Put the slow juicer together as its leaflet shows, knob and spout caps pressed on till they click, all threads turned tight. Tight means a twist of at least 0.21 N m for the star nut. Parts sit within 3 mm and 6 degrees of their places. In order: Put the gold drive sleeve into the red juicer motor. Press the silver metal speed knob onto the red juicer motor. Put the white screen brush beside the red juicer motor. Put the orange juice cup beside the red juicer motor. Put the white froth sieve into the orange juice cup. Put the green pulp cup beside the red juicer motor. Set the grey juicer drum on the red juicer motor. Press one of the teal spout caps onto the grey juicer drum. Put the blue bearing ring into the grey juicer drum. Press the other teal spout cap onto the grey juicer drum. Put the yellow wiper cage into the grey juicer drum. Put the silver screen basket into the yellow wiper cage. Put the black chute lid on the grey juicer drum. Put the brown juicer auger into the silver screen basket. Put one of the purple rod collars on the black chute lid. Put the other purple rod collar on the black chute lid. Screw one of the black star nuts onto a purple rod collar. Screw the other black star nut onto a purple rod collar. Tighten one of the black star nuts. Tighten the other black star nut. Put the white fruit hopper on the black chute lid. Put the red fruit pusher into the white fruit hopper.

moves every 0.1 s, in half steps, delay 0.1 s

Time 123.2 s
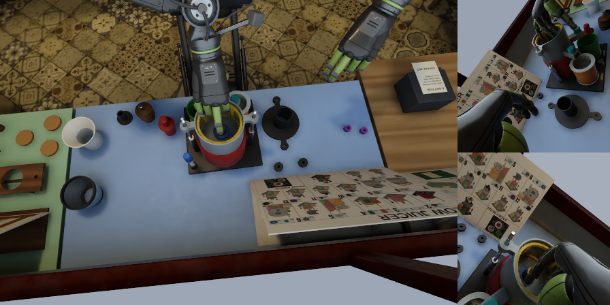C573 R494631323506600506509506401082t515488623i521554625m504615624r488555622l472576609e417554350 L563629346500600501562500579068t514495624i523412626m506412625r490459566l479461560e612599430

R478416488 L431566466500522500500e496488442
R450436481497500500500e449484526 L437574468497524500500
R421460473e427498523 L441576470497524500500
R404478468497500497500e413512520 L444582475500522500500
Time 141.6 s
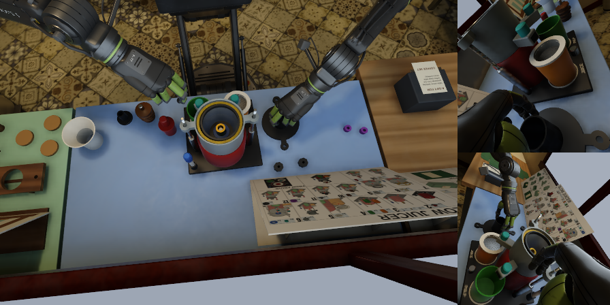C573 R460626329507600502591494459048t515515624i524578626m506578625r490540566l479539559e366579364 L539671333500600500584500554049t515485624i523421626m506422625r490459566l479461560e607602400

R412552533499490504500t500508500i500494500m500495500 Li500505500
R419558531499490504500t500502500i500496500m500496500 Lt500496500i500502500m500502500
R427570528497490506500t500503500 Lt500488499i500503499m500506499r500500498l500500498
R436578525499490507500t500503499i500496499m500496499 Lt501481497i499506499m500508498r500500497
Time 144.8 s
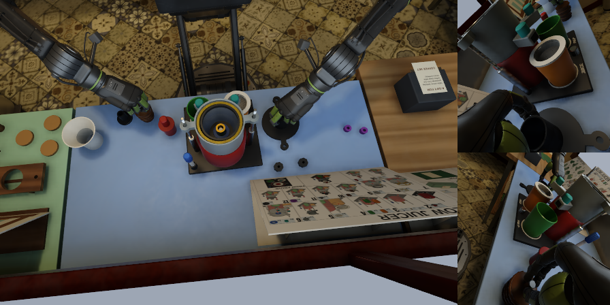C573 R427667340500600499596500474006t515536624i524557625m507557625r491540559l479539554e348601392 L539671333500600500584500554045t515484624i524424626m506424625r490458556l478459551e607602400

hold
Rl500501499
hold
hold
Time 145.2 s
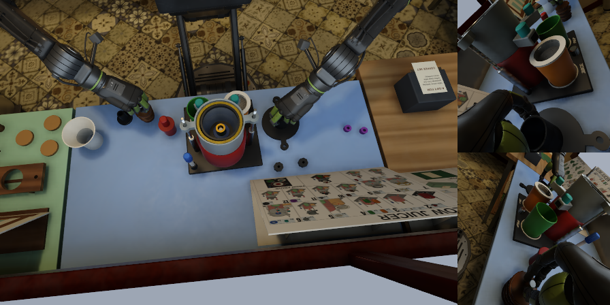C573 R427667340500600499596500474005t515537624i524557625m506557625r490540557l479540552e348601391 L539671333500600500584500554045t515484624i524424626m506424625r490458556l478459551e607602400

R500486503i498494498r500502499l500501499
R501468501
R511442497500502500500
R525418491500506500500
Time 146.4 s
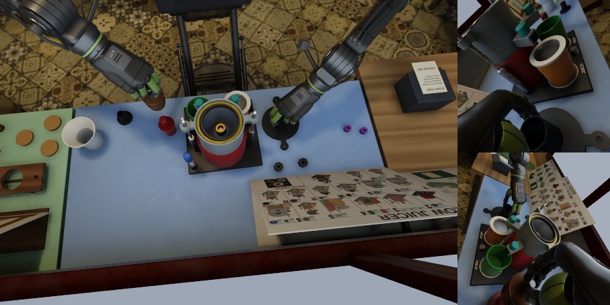C573 R451625329499600500591501459005t515537624i524557625m506556625r490543556l478542551e359582372 L539671333500600500584500554045t515484624i524424626m506424625r490458556l478459551e607602400

R582432467500512500500
R584432466499512499500
R584442466499512499500
R584454466500512500500e583452463
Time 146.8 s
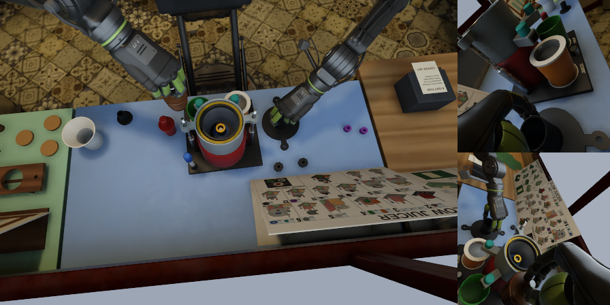C573 R470611322500600501587501451005t515537624i524557625m506556625r490543556l478542551e374570360 L539671333500600500584500554045t515484624i524424626m506424625r490458556l478459551e607602400

R586478463500512500500e588462464
R586502463499510499500e586476466
R565534473499508499500
R539550484497506500500
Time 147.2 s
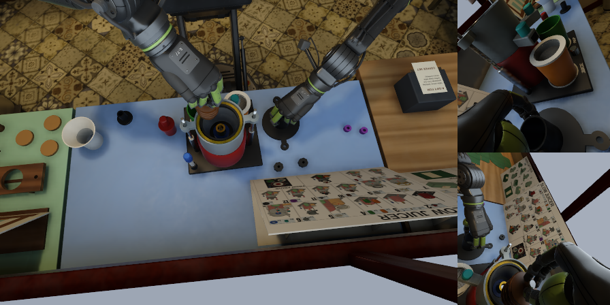C573 R489608314500600501583501444005t515537624i524557625m506556625r490543556l478542551e393562352 L539671333500600500584500554045t515484624i524424626m506424625r490458556l478459551e607602400

R514560494
R500556500499500499500
R496544502
R496528502
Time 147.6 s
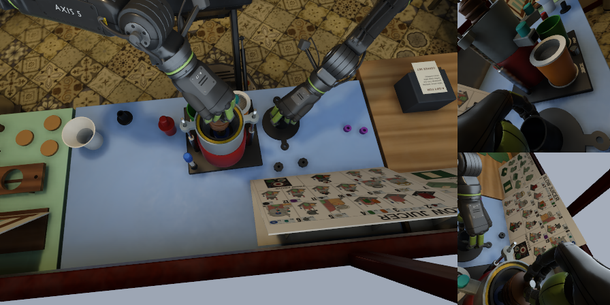C573 R492621312499600501582501442005t515537624i524557625m506556625r490543556l478542551e399565348 L539671333500600500584500554045t515484624i524424626m506424625r490458556l478459551e607602400

R499512501i498491497
R497502503
hold
hold
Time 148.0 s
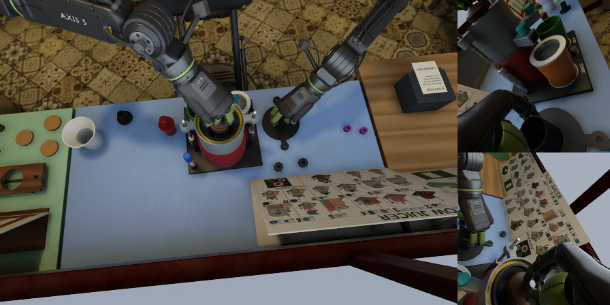C573 R492624312500600501582501442005t515537624i524557625m506556625r490543556l478542551e398566347 L539671333500600500584500554045t515484624i524424626m506424625r490458556l478459551e607602400

hold
hold
hold
R496498502
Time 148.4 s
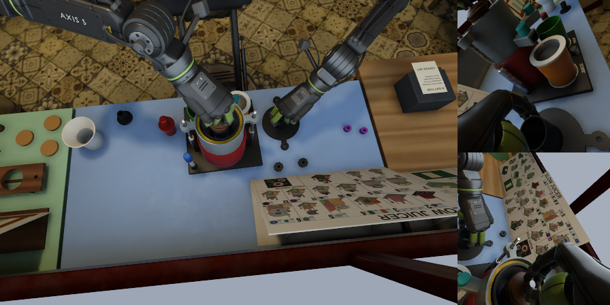C573 R492624312500600500582501442005t515536624i524557625m506556625r490543556l478542551e398567347 L539671333500600500584500554045t515484624i524424626m506424625r490458556l478459551e607602400

hold
hold
hold
R499498501
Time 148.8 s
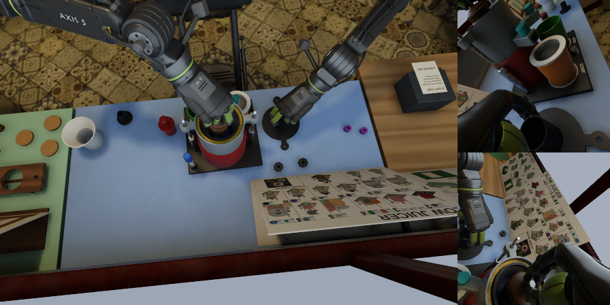C573 R492624312500600500582501442005t515536624i524557625m506556625r490543556l478542551e398567347 L539671333500600500584500554045t515484624i524424626m506424625r490458556l478459551e607602400

R499504501498500496500
R497508503
R497508503
R499508501t503514496m500495498e504500498
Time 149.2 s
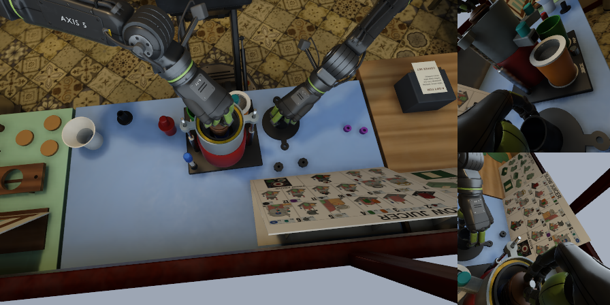C573 R492625312501600500582499442005t515536624i524556625m506556625r490543556l478542551e397567347 L539671333500600500584500554045t515484624i524424626m506424625r490458556l478459551e607602400

R499512501e504500498
R499496501e499504499
Re500506497
hold
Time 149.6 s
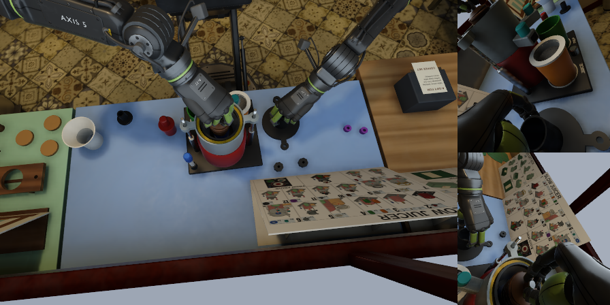C573 R492625312502600500582499442005t515536625i524556625m506556625r490543556l478542551e397567347 L539671333500600500584500554045t515484624i524424626m506424625r490458556l478459551e607602400

hold
hold
hold
R496494502
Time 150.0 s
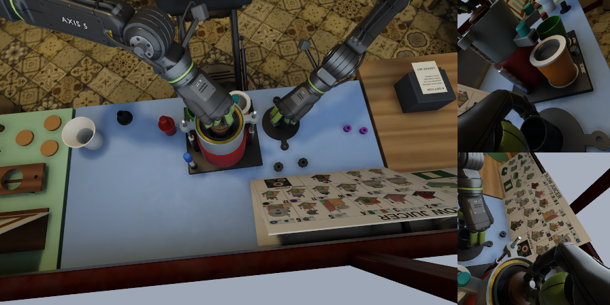C573 R492625312501600500582499442005t515536625i524556625m506556625r490543556l478542551e398568347 L539671333500600500584500554045t515484624i524424626m506424625r490458556l478459551e607602400

R496492502
R497492503
R499492501
hold
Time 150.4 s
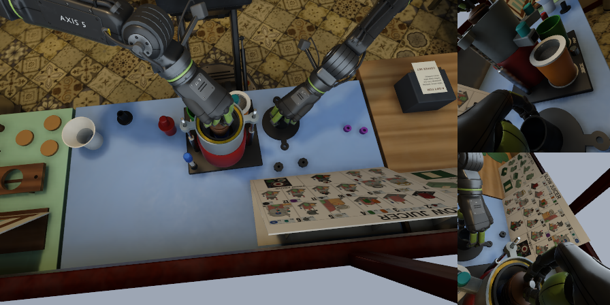C573 R492625312501600500582499442005t515536625i524556625m506556625r490543556l478542551e397568347 L539671333500600500584500554045t515484624i524424626m506424625r490458556l478459551e607602400

hold
R497496503
hold
hold
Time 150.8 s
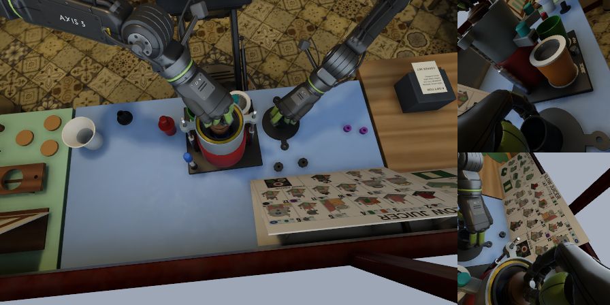C573 R492624312501600500582499442005t515536625i524556625m506556625r490543556l478542551e397567347 L539671333500600500584500554045t515484624i524424626m506424625r490458556l478459551e607602400

R499502501
R499506501
R497510503
R497510503
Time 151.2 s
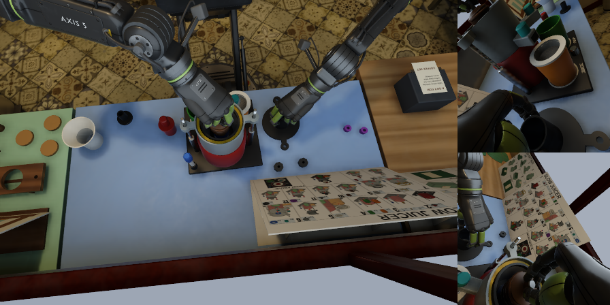C573 R492625312501600500582499442005t515536625i524556625m506556625r490543556l478542551e397568347 L539671333500600500584500554045t515484624i524424626m506424625r490458556l478459551e607602400

R497510500
R499508501
R497508503 Lm500509498r500499499
R497508503
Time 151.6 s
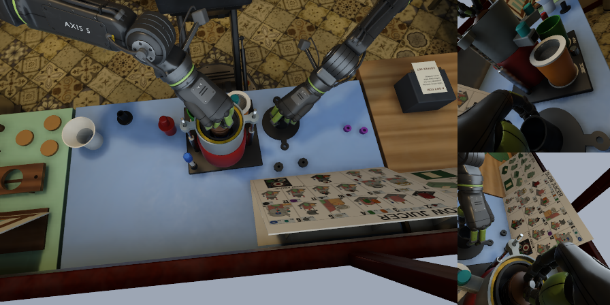C573 R492628312501600500582499442005t515536625i524556625m506556625r490543556l478542551e397569346 L539671333500600500584500554045t515484624i524424626m506424625r490458556l478459551e607602400

R499508501
R499508501
R497508503
R497506503
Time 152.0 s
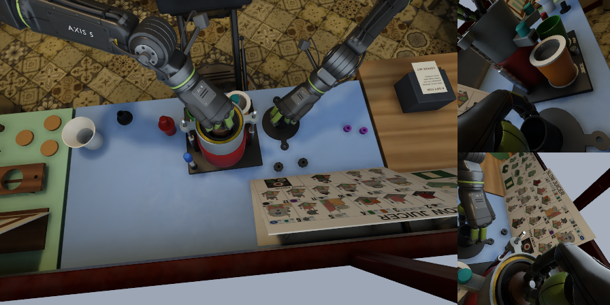C573 R492630312501600500582499442005t515536625i524556625m506556625r490543556l478542551e398570346 L539671333500600500584500554045t515484624i524424626m506423625r490457556l478458551e607602400

hold
hold
Rt503512496i498493497m500497498 L499486501500498500500
R497498500500498500500t501504499i499497499m500499500 L496470502500496500500
